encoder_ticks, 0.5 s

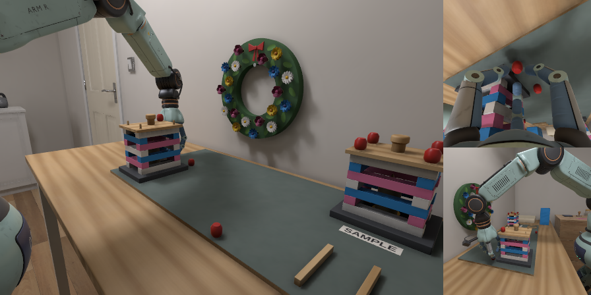R joints -25 50 72 -12 62 91, 515 218 48, -10 -19 -98, 52 -84 11, 32, tips 0 -24 147, 21 12 147, -20 12 146. Torso joints 268. Base. Camera 53 -525 283, 67 70 -25, 73 -69 1
1761,2617,2863,1906,2750,3084,32,0,-24,147,21,12,147,-20,12,146,268,0,0,2048

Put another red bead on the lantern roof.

1760,2639,2862,1897,2725,3095,4,0,-13,147,12,7,147,-12,8,146,268,0,0,2048
